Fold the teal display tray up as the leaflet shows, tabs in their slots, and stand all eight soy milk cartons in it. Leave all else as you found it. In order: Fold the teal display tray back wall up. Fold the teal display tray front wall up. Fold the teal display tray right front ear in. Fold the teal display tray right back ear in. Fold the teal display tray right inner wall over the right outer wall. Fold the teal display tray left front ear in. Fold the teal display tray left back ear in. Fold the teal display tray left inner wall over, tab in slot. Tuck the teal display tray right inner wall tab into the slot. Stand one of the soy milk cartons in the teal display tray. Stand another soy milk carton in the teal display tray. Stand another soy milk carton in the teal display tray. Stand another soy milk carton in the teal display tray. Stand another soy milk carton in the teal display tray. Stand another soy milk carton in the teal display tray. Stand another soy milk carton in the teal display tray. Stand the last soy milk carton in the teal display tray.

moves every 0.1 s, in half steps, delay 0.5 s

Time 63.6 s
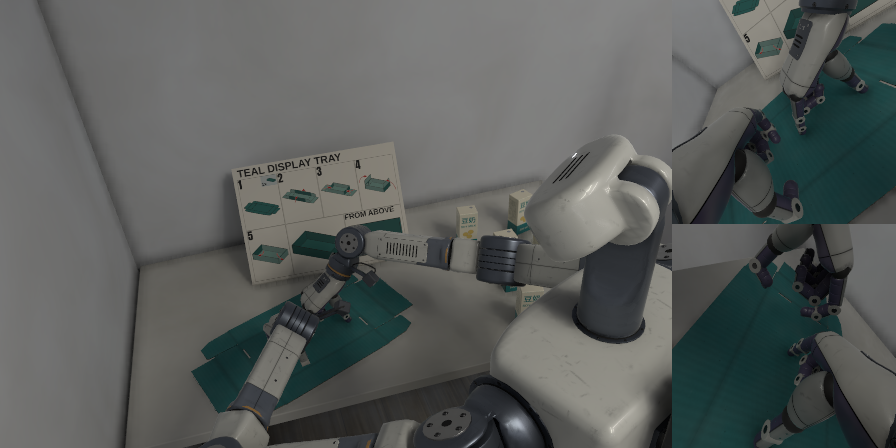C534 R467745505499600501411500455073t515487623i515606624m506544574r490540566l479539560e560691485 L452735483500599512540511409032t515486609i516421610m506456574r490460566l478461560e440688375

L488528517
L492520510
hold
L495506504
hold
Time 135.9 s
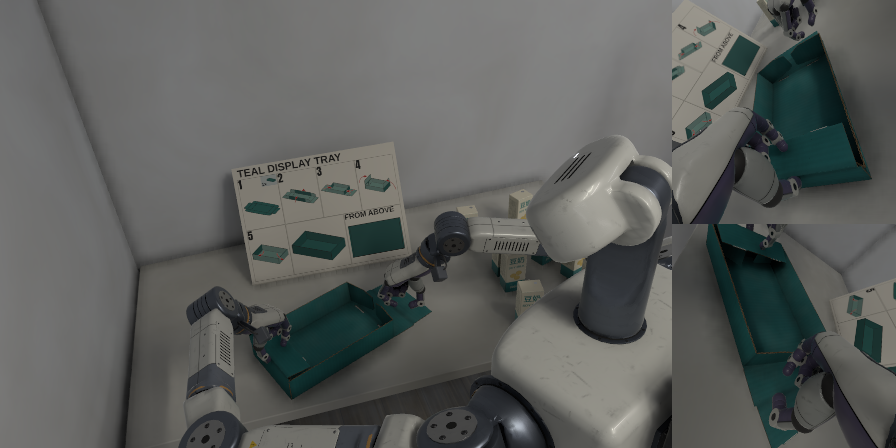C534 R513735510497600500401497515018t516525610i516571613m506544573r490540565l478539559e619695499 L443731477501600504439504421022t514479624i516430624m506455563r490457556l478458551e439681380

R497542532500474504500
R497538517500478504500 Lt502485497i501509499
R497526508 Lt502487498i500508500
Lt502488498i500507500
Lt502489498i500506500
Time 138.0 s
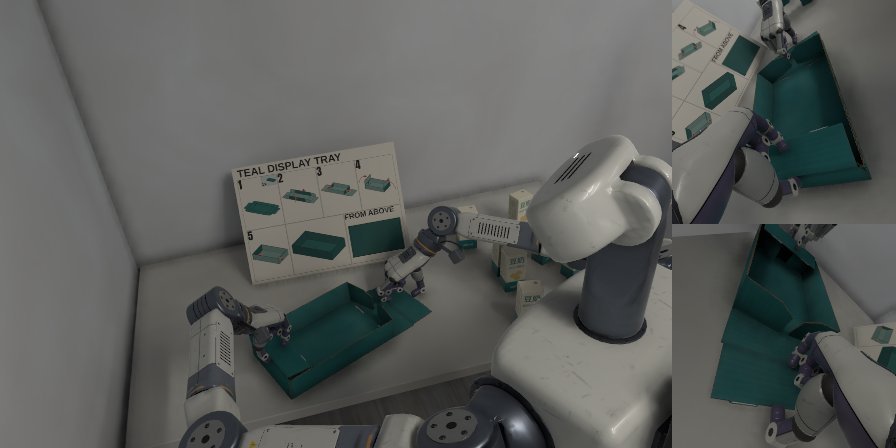C534 R513747526490599498405490472033t515514609i515580610m506544574r490540566l479539560e609698498 L443731477501600504439504421021t514479624i516430624m506455563r490457556l478458551e439681380

R476468491496500506500 Lt502486498i501508500
R469466485496500511500t502502499e502492504 Lt502484497i501509500
R462466480493500514500t502503499
R454470472492500517500t502504498 Lt502486497i500508500
R448484469491500519500t502505498 Lt502488498i500506500
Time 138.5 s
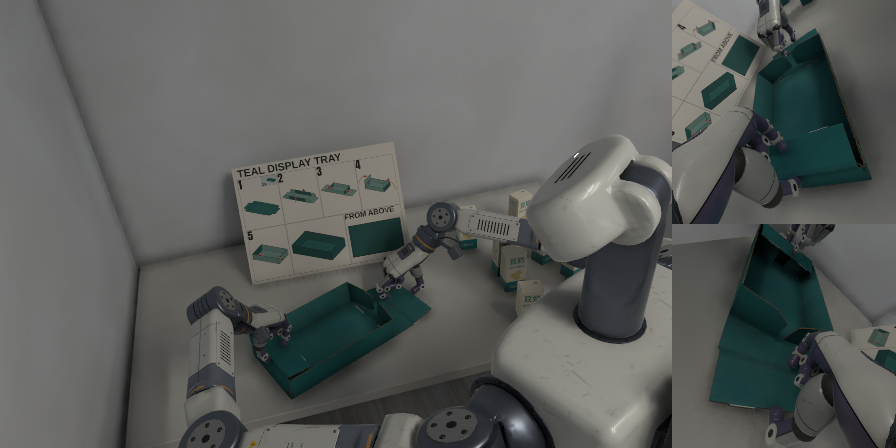C534 R512743526489599497405489472035t515512610i515580610m506544574r490540566l479539560e609697498 L443731477501600503439503421022t514479624i516430623m506455563r490457556l478458551e439681380

R446502468492500521500 Lt502490498i500505500
R450516472494500520500 Lt502491499i500503501
R457526478493500519500 Lt502492499m500500501r500500501
R468528484494500516500t500498502 Lr500501501l501500501
Rt500497502 Lt502493499i500502501
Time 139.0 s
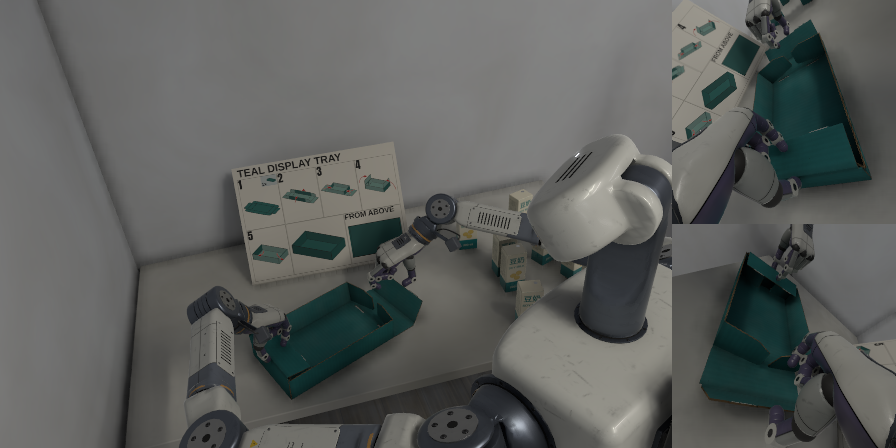C534 R504733521477597494407477472032t516515608i515580610m506544574r490540566l479539560e608697498 L443731477501600504439504421021t514479624i516430624m506455563r490457556l478458551e439681380

R501504506498500505500 Lm500500501r500501501l501501501
R519490518498500505500t500498501 Li500501501m500501502l500501501
R538490531497500508500t499498501 Lt501493499r500500501l500501502
R548500537495500509500 Lr500500501
R547510540495500509500t499499500 Lm500500501
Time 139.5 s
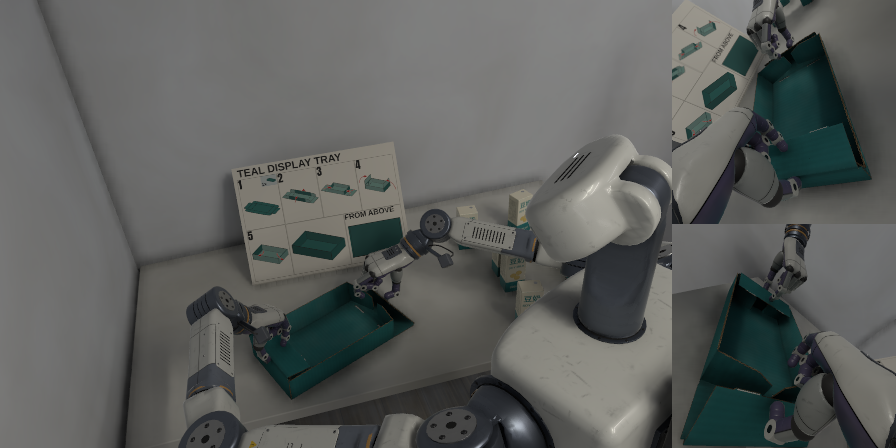C534 R496736515464593490411463473031t516516608i515580610m506544574r490540566l479539560e606703495 L443731477501600504439504421022t514479624i516430624m506455564r490457557l479458551e439681380

R538512535
R525512526t500501499e519496502
R508510514499500498500
R499508507
hold
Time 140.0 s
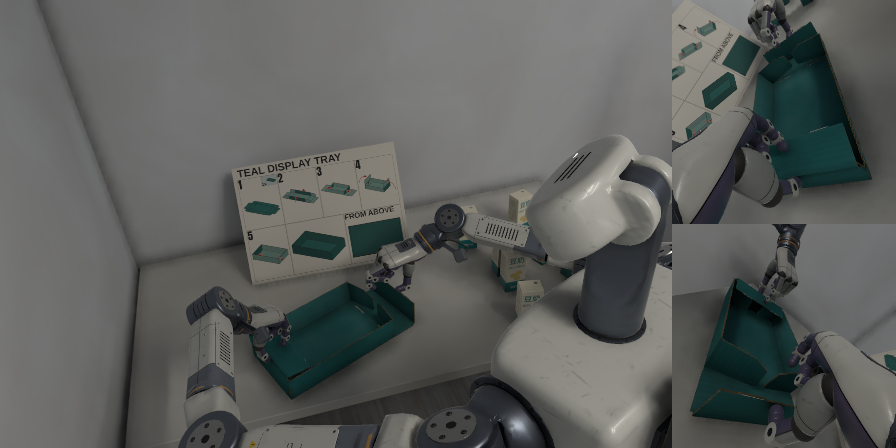C534 R505734520458590488414456474034t515513610i515580610m506544574r490540566l479539560e613704494 L443731477501600504439504421021t514479624i516430624m506456566r490458559l478460553e439681380

hold
Rt500500501i500501501
Rt501496507i499507508
R494506505t502488513i499516514
Rt500479513i500521512
Rt499479507i501516505
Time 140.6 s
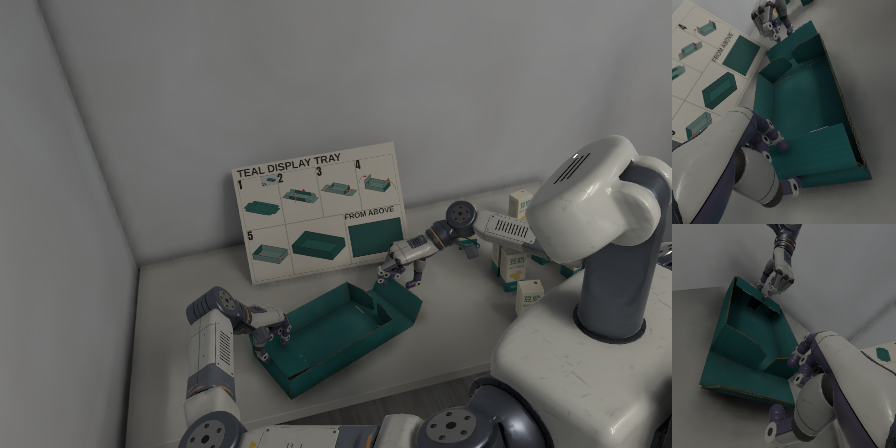C534 R509734523458590488414456474033t516514609i515580610m506544574r490540566l479539560e616704494 L443731477501600504439504421021t514479624i516430624m506456566r490458559l478460554e439681380

Rt499488502i501508500
Rt499494499
hold
hold
R481516502
R468526497
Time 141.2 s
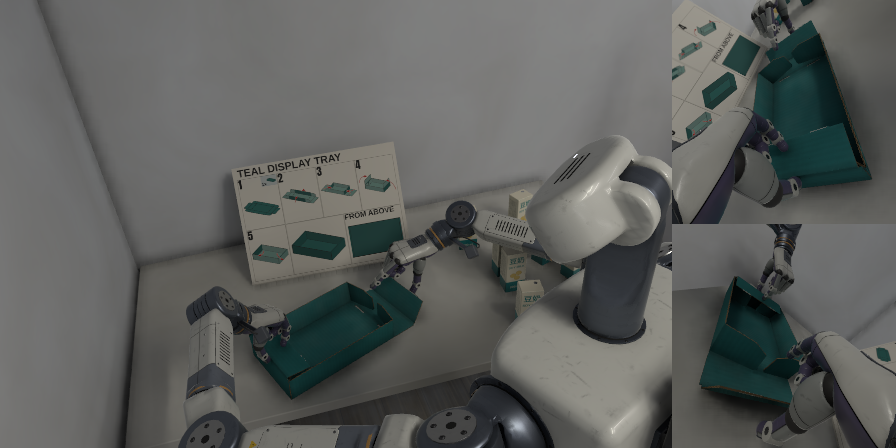C534 R509734523458590488414456474068t516491624i515604624m506544574r490540566l479539560e616704494 L443731477501600504439504421021t514479624i516430624m506456566r490458559l478460554e439681380

R457528487
R454520481
R455514479
R460510481
R470508487t500501500
R480506494
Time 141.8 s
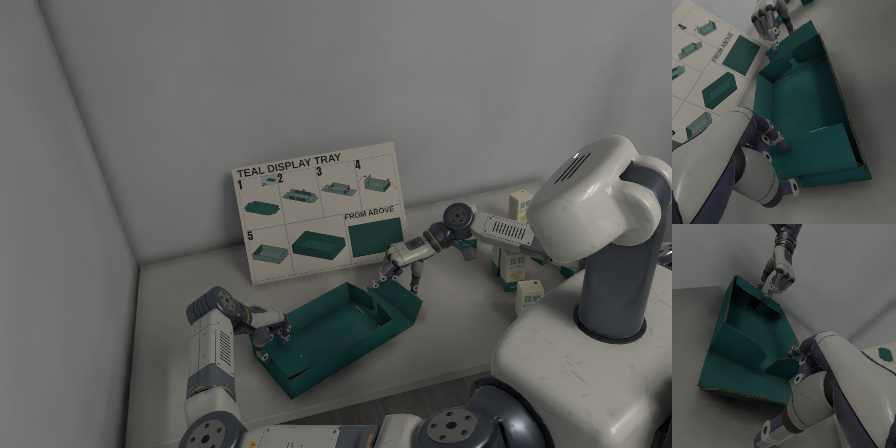C534 R506737522458590488414456474072t515487623i515604624m506544574r490540566l479539560e612705493 L443731477501600504439504421021t514479624i516430624m506456566r490458559l478460554e439681380

hold
hold
R493502503t501502501
R493498503
R490490502t501503501
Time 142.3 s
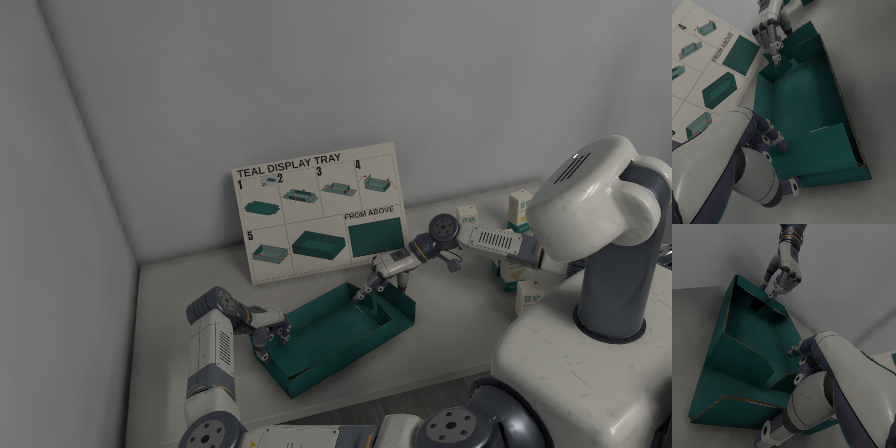C534 R498738517458590488414456474072t515487623i515604624m506544574r490540566l479539560e608706493 L443731477501600504439504421021t514479624i516430624m506456566r490458559l478460554e439681380

R489488501t501504501
R487482500
R486480498t501505501
R480476494
R476474491t502505502
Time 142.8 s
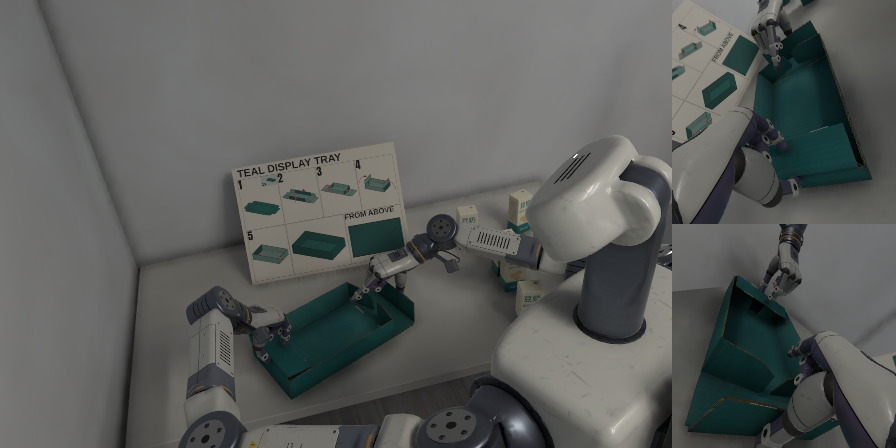C534 R497737517458590488414456474073t515486622i515604624m506544574r490540566l479539560e608706493 L443731477501600504439504421021t514479624i516430624m506456566r490458559l478460554e439681380

R470476487t502504501
R467478484e486486508
R465482485t502507501 Li499502501m500500499l500500499
R466488487 Lt502492499
R468494488t501502500
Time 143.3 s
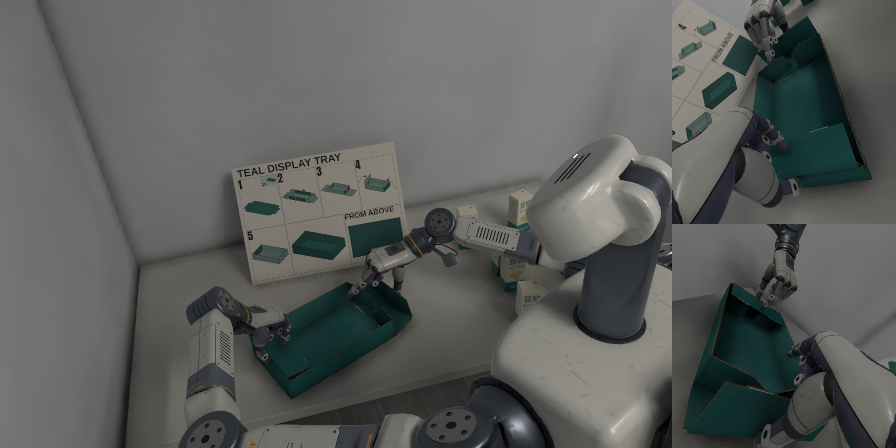C534 R495731515458590488414456474072t514487622i515604624m506544574r490540566l479539560e607704494 L443731477501600504439504421021t514479624i516430624m506456566r490458559l478460554e439681380

R474498490 Li500502501
R480502496t501501501
hold
R494506505t499497500
Rt498496499
